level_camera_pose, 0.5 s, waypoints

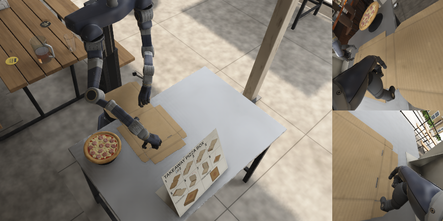R -33 1495 889, -10 98 -16, 96 14 26, 40, tips 15 9 116, 15 84 117, 6 43 75, -10 40 66, -22 39 60. L -88 1495 1244, 18 98 7, 42 -14 90, 40, tips 15 -9 116, 15 -84 117, 6 -44 74, -10 -40 66, -21 -39 60. Base. Camera 2389, 3 79 62, 100 -4 0
R492874472490598484596514526040t500500500i500500500m500500500r500500500l500500500 L478874561518598507542486590040t500500500i500500500m500500500r500500500l500500500 B500500500

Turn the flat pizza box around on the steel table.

R492881472491598483596513526040t500501500i500501500 L478881561519598507542486590040
